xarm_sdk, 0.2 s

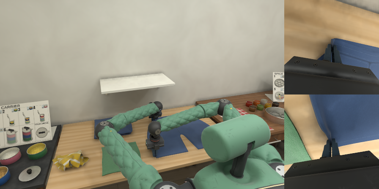R 546 177 15, 0 0 -100, 8 -100 0, 5. L 969 90 18, 50 5 -86, 8 -100 -1, 5. Base. Camera -326 397 850, 90 -15 -41, -17 -98 -2
right.set_servo_cartesian([545.7, 177.3, 14.7, -180.0, -0.1, 4.4])
right.set_gripper_position(37)
left.set_servo_cartesian([968.5, 89.9, 18.0, -179.7, -30.4, 4.6])
left.set_gripper_position(40)
base.move(0.0, 0.0, 0.0)

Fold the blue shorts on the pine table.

right.set_servo_cartesian([544.6, 177.3, 12.4, -180.0, 0.0, 4.4])
right.set_gripper_position(0)
left.set_servo_cartesian([968.7, 89.8, 14.3, -179.7, -29.9, 4.6])
left.set_gripper_position(0)
